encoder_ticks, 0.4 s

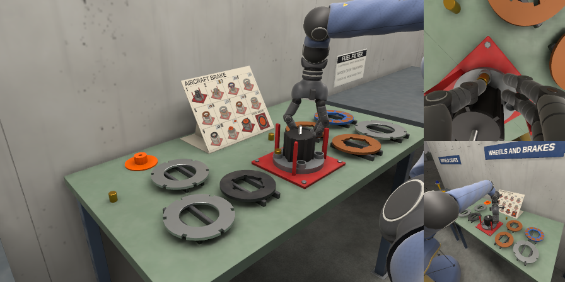R joints 34 134 -37 116 -73 37 -100, 330 -751 84, 5 7 -100, -96 -26 -7, 26, tips 0 -25 177, 15 23 178, -15 24 178. Torso joints 305. Base. Camera 244 291 513, 34 -85 -41, -94 -35 -4
2432,3571,1624,3369,1212,2467,916,26,0,-25,177,15,23,178,-15,24,178,305,0,0,2048

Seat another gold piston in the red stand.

2434,3566,1617,3373,1217,2457,919,26,0,-24,176,15,24,178,-15,24,178,304,0,0,2048
